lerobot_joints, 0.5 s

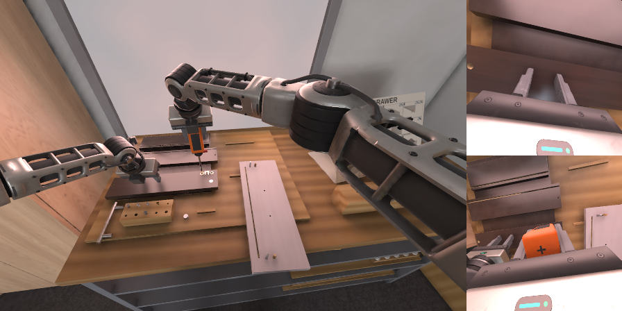R joints 90 -8 -93 45 75 -74 52, 603 63 213, 37 3 -93, 8 -100 0, 42. L joints 73 40 -95 76 -114 55 -137, 577 244 54, 36 -1 -93, -3 -100 0, 44. Torso joints 482. Base. Camera 120 -10 543, 75 -7 -66, -10 -99 0
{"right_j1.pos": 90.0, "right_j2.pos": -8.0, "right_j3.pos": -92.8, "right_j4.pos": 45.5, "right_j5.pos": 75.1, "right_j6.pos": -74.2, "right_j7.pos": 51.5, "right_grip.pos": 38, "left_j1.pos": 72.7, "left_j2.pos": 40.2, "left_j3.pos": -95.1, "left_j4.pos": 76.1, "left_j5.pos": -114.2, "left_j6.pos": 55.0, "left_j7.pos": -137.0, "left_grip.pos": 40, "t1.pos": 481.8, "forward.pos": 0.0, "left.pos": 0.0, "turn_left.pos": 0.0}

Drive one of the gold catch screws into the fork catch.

{"right_j1.pos": 89.3, "right_j2.pos": -9.2, "right_j3.pos": -92.9, "right_j4.pos": 42.9, "right_j5.pos": 75.3, "right_j6.pos": -74.0, "right_j7.pos": 50.3, "right_grip.pos": 29, "left_j1.pos": 71.3, "left_j2.pos": 39.2, "left_j3.pos": -95.4, "left_j4.pos": 73.7, "left_j5.pos": -113.3, "left_j6.pos": 53.7, "left_j7.pos": -138.4, "left_grip.pos": 40, "t1.pos": 480.6, "forward.pos": 0.0, "left.pos": 0.1, "turn_left.pos": 0.0}
